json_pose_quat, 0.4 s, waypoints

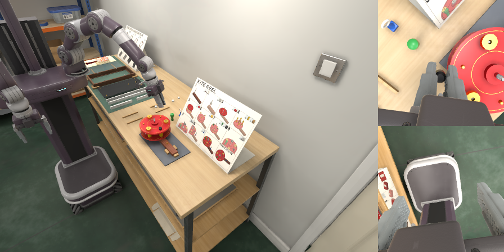R 334 -104 100, 0 0 -100, 0 -100 0, 94. L 511 477 142, 26 17 -95, 53 -85 -1, 15. Base. Camera 1342 40 755, -62 46 -64, 60 80 0
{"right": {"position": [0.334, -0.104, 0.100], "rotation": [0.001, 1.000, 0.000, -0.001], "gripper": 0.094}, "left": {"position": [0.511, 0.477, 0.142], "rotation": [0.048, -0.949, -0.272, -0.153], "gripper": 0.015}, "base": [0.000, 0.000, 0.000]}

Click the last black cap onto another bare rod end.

{"right": {"position": [0.334, -0.104, 0.099]}, "left": {"position": [0.547, 0.450, 0.127], "rotation": [0.039, -0.956, -0.244, -0.155], "gripper": 0.000}}
